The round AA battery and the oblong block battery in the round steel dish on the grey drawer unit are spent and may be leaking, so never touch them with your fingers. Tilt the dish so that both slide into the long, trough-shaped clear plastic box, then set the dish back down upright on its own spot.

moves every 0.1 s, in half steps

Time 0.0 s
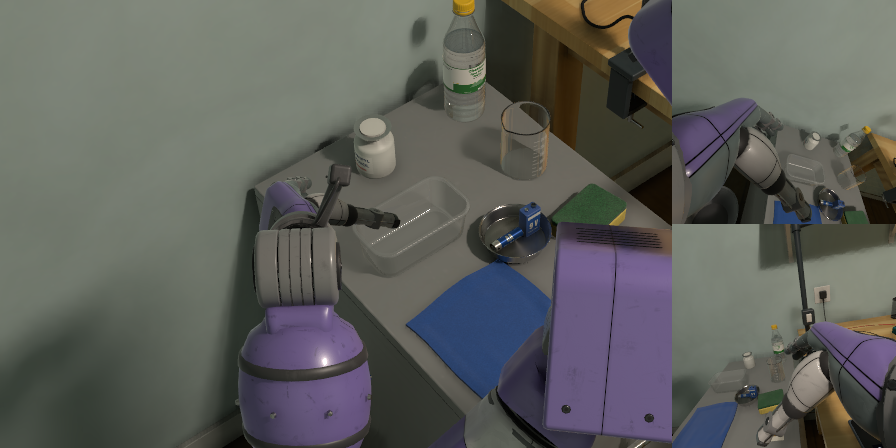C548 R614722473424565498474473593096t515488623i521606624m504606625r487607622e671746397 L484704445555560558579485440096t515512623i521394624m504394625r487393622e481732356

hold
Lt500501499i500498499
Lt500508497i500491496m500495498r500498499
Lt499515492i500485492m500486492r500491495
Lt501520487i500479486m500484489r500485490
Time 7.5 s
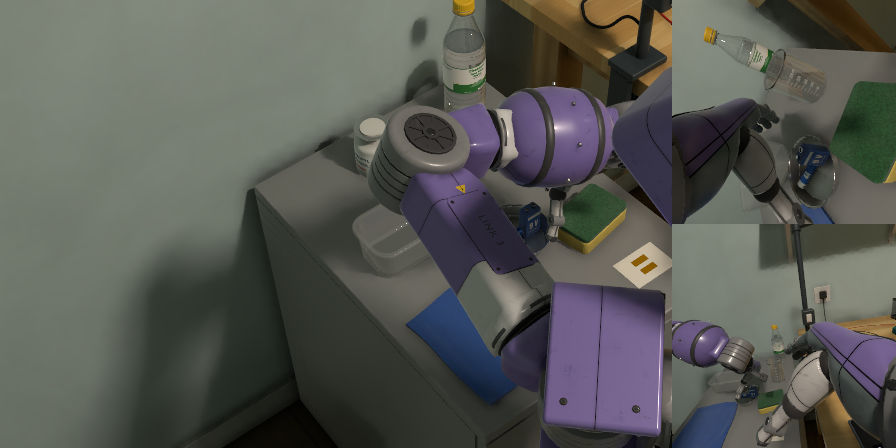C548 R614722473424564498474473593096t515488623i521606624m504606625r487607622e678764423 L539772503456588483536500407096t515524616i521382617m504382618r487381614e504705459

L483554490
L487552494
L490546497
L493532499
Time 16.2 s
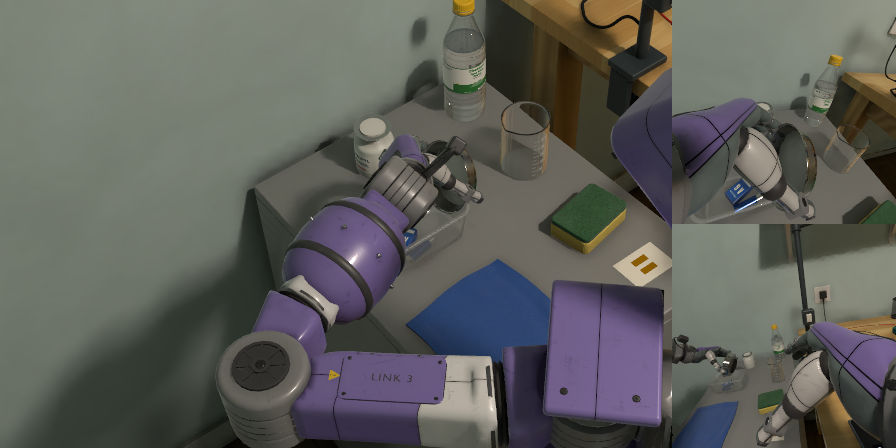C548 R614722473424565498474473593096t515488623i521606624m504606625r487607622e678764423 L514757505554577533553500415088t519512622i521410625m503409626r487381614e463723402

L530494501481506534500
L532496500481506534500
L532498498480506532500
L534500499481506534500
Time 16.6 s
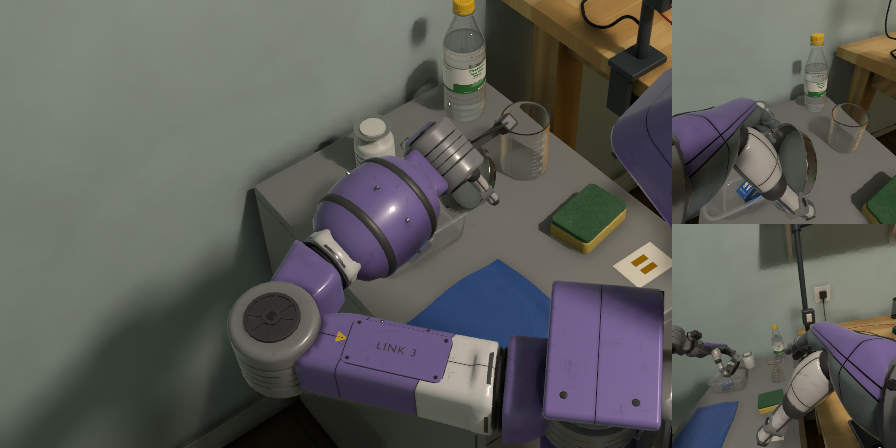C548 R614722473424565498474473593096t515488623i521606624m504606625r487607622e678764423 L520757504534592519549500413088t519512622i521410625m503409626r487381614e466720416

L534502499481506534500
L534504499483508533500
L534508499484508535500
L534512499484508535500
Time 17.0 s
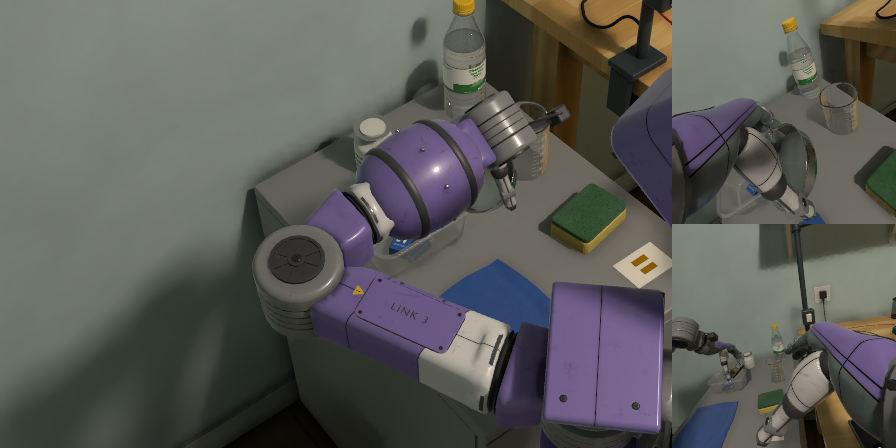C548 R614722473424565498474473593096t515488623i521606624m504606625r487607622e678764423 L526758503511599506545500411088t519512622i521410625m503409626r487381614e473715430

L534516499483506533500
L532520500483506533500
L532526498486508534500
L527532498486508534500e553498556
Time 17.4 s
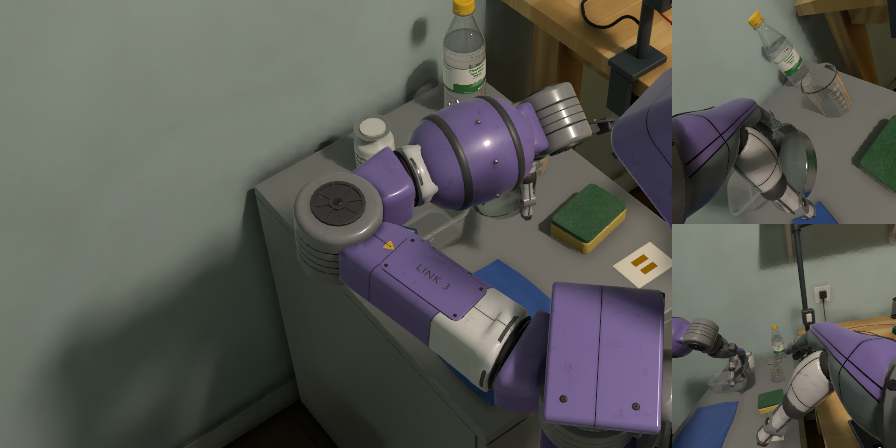C548 R614722473424565498474473593096t515488623i521606624m504606625r487607622e678764423 L532762503487599494540500409088t519512622i521410625m503409626r487381614e483711444

L525538498486506534500e557502555
L520548501486504536500e560508553
L517556500488504533500e561516549
L513564499491504525500
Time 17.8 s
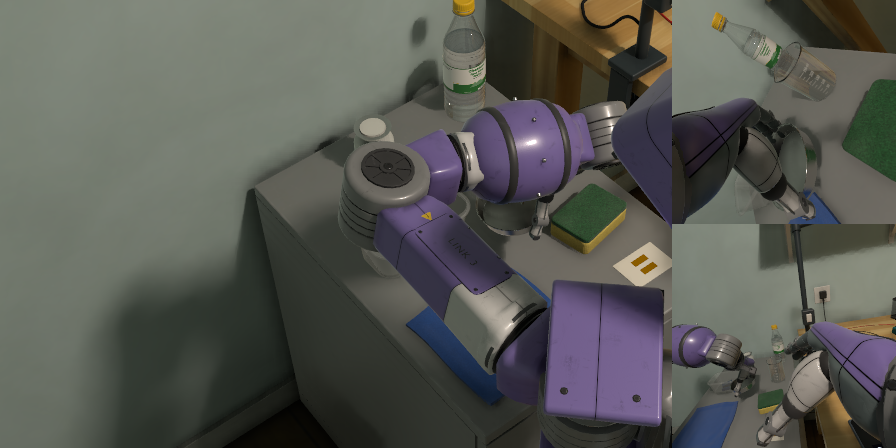C548 R614722473424565498474473593096t515488623i521606624m504606625r487607622e678764423 L535772502462591485537500407088t519512622i521410625m503409626r487381614e495713455

L508564499495502515500
L504552498
L502536499498500501500
L500522500
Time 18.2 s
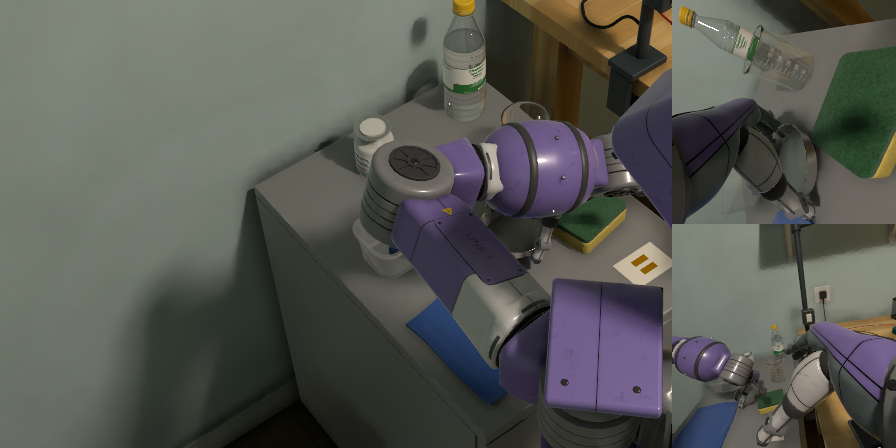C548 R614722473424565498474473593096t515488623i521606624m504606625r487607622e678764423 L536782502456588483536500407088t519512622i521410625m503409626r487381614e500717459

L500514500
hold
hold
hold
Lt499496501i500502500m500505500
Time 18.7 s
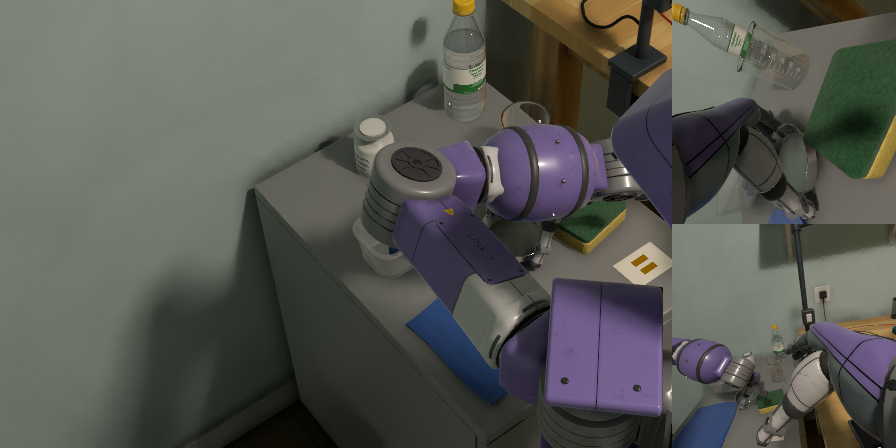C548 R614722473424564498474473593096t515488623i521606624m504606625r487607622e678764423 L536785502456588483536500407088t519512622i521410625m503409626r487381614e500718459

Lt500501500i500501500m500501500
Li500499500m500499500r500499499
Lt500502499i500499500m500499500r500498498
Lt499502498i500499500m500498500r500497498
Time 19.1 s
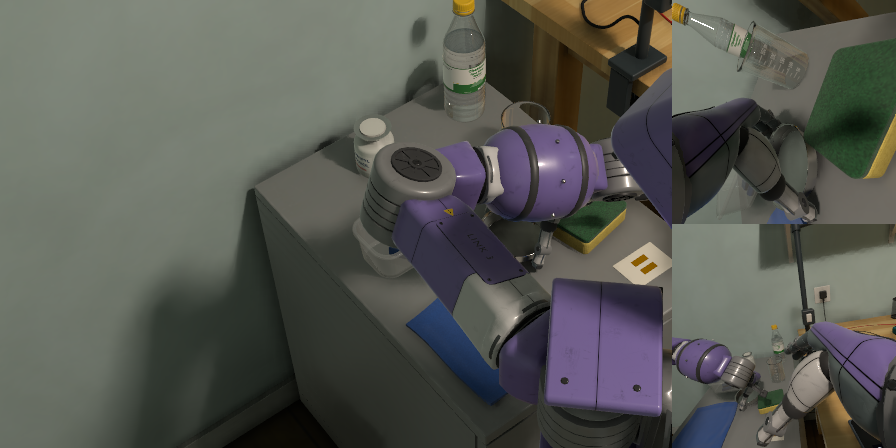C548 R614722473424564498474473593096t515488623i521606624m504606625r487607622e678764423 L536785502456588483536500407093t520515621i521407625m503407626r487380613e500718459

Lt500502498i500498500m500497500r500496497
Lt498507496i500488500m501487500r500492494
Lt496515491i500480495m501482496r500492494
Lt496512493i500483494m501484495r500493494
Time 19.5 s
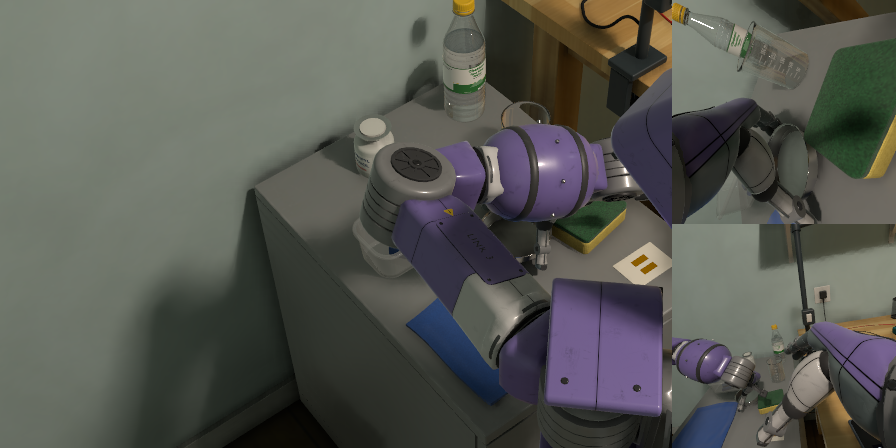C548 R614722473424564498474473593096t515488623i521606624m504606625r487607622e678764423 L536785502456588483536500407096t517527615i521391623m504392624r487372607e500718459

Lt497505497i500490495r500497497
L500496500t499498501i500493496m500496498r500501500
L502490499t499496502r500503502
L504478498t499496502r500504504
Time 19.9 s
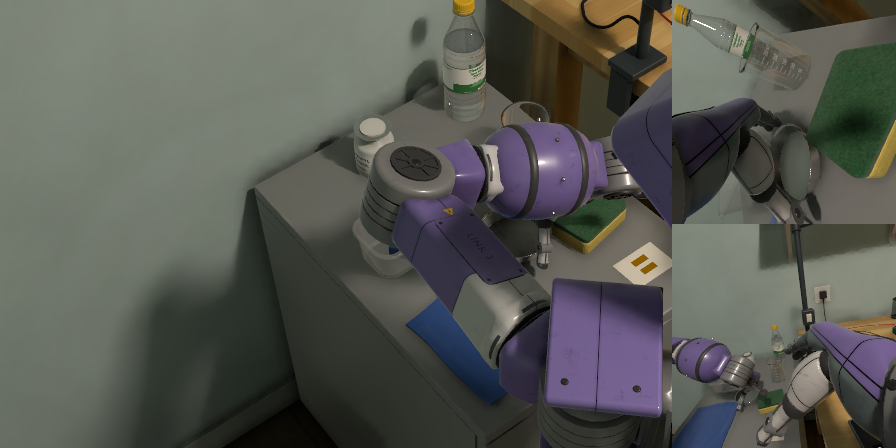C548 R614722473424564498474473593096t515488623i521606624m504606625r487607622e678764423 L537783502456588483536500407096t515526615i521388621m504386621r487372607e500717459

L506464498t501496503r500504504
L507450495t499496503r500504504
L510438487t498495502r500505503
L511432480t500497501r500505503e504446494
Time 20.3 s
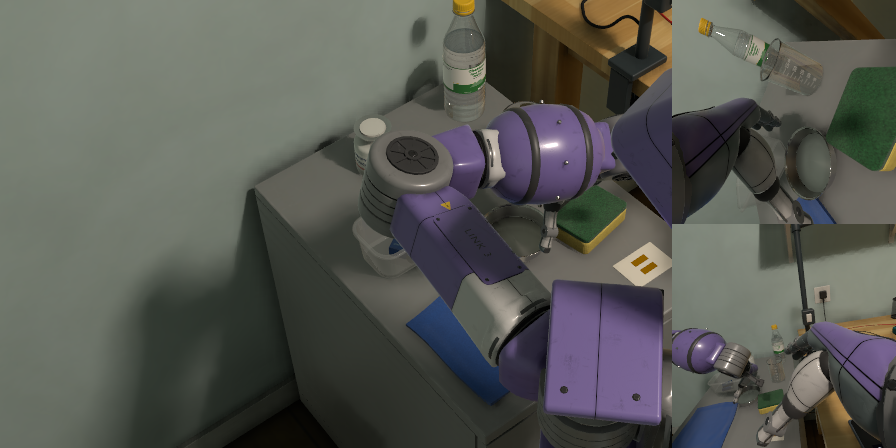C548 R614722473424564498474473593096t515488623i521606624m504606625r487607622e678764423 L538772500456588483536500407096t514521618i521388621m504386621r487377611e500713458

L514432477r500505503e508432493
L514438475r500504504e509440490
L511450478r500504504e507452491
L508464482r500504503e505464491
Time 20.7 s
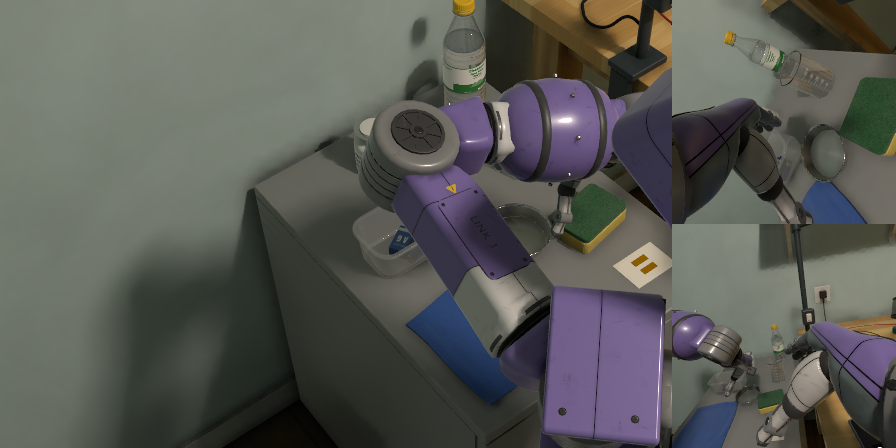C548 R614722473424564498474473593096t515488623i521606624m504606625r487607622e678764423 L541760495456588483536500407096t515520618i521388621m504386621r487383616e501700456

L506472487e506472493
L503484492e502480495
L501494497
hold
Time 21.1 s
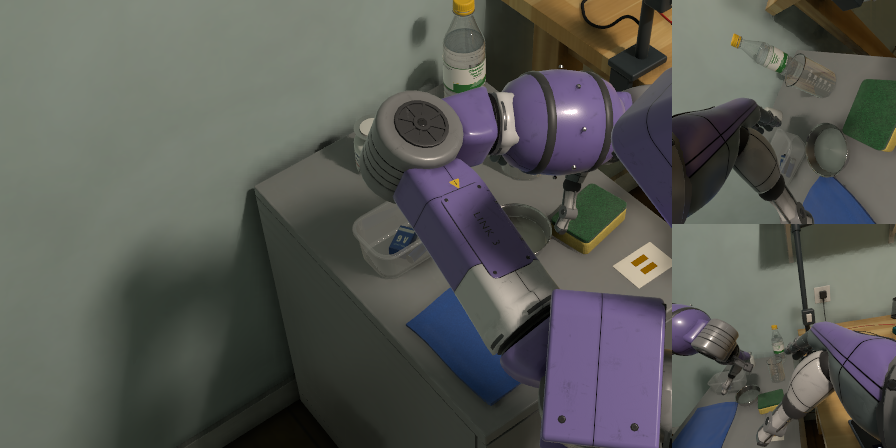C548 R614722473424564498474473593096t515488623i521606624m504606625r487607622e678764423 L541757494456588483536500407096t515520618i521388621m504386621r487385617e502696455

hold
hold
hold
hold
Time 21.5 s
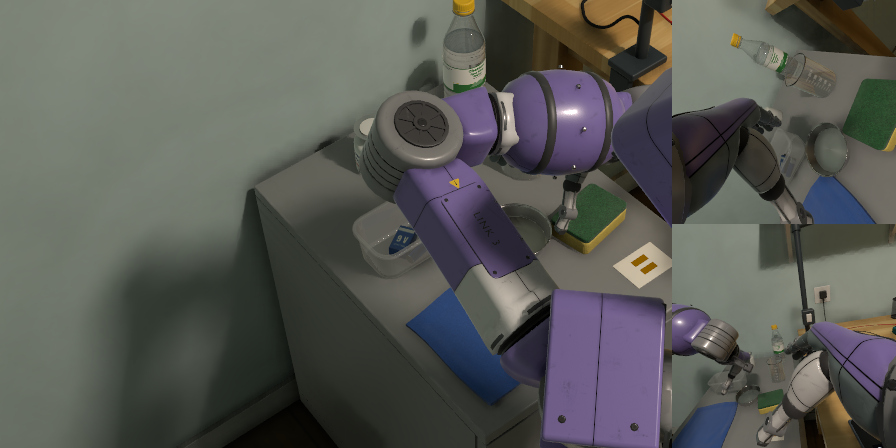C548 R614722473424564498474473593096t515488623i521606624m504606625r487607622e678764423 L541757494456588483536500407096t515520618i521388621m504386621r487385617e502696455

hold
hold
hold
hold
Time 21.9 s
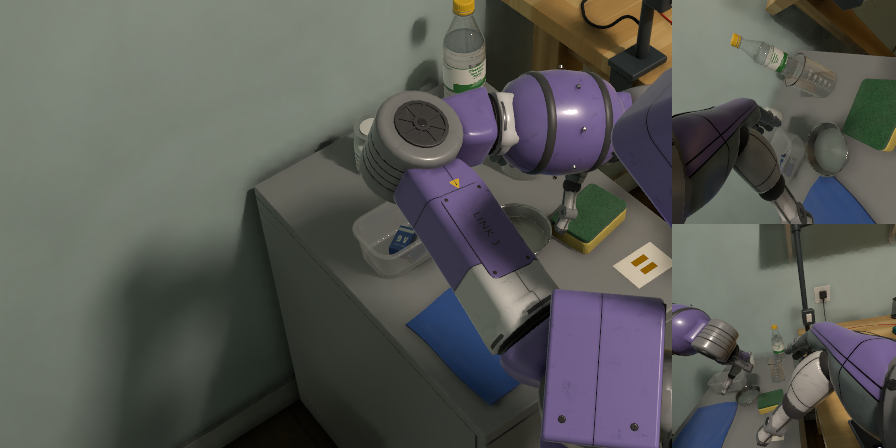C548 R614722473424564498474473593096t515488623i521606624m504606625r487607622e678764423 L541757494456588483536500407096t515520618i521387621m504386621r487385617e502696455

done
